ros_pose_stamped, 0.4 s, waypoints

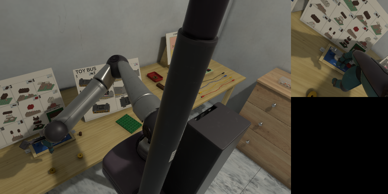R 441 250 844, 1 0 -100, 100 -5 1, 36, tips 15 21 124, 24 73 125, 6 73 125, -10 41 66, -22 39 59. Base. Camera -192 380 1621, 53 -59 -61, -66 -74 14
pose: {position: {x: 0.4411, y: 0.2498, z: 0.8439}, orientation: {x: 0.724, y: 0.690, z: 0.004, w: 0.006}}
gripper: {position: 0.0362}
thumb: {thumb_x: 0.0154, thumb_y: 0.0214, thumb_z: 0.1243}
index: {index_x: 0.0242, index_y: 0.0727, index_z: 0.1249}
middle: {middle_x: 0.0059, middle_y: 0.0725, middle_z: 0.1252}
ring: {ring_x: -0.0103, ring_y: 0.0407, ring_z: 0.0659}
little: {little_x: -0.0217, little_y: 0.0385, little_z: 0.0595}
base: {forward: 0.0000, left: 0.0000, turn_left: 0.000}

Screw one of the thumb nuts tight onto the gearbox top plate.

pose: {position: {x: 0.3700, y: 0.2766, z: 0.8011}, orientation: {x: 0.710, y: 0.705, z: -0.002, w: 0.001}}
gripper: {position: 0.0361}
thumb: {thumb_x: 0.0152, thumb_y: 0.0216, thumb_z: 0.1243}
index: {index_x: 0.0241, index_y: 0.0728, index_z: 0.1249}
middle: {middle_x: 0.0058, middle_y: 0.0726, middle_z: 0.1252}
ring: {ring_x: -0.0104, ring_y: 0.0405, ring_z: 0.0654}
little: {little_x: -0.0209, little_y: 0.0387, little_z: 0.0587}
base: {forward: 0.0000, left: 0.0001, turn_left: 0.000}
